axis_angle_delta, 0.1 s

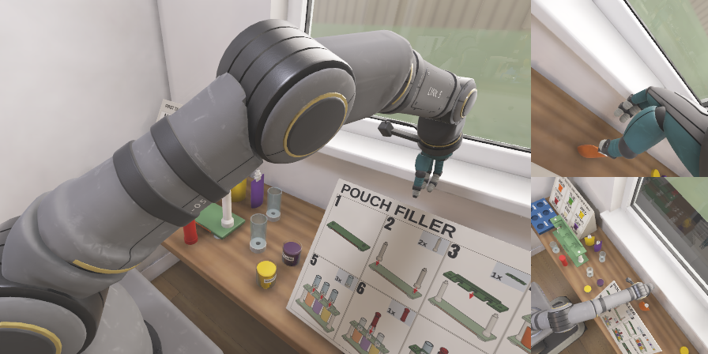R 625 -222 248, -9 -5 -99, 98 -17 -8, 40, tips 13 13 104, 17 65 105, 3 65 105. Base. Camera 59 -236 532, 69 51 -51, 61 -79 4

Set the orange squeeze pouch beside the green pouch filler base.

position: 0.1 -0.9 0.1; rotation: 0.52 -0.35 -0.78 0.5; gripper: 4.1; thumb: 0.0 -0.1 0.0; index: 0.0 0.0 0.0; middle: 0.0 0.0 0.0
base: 0.0 0.0 0.0
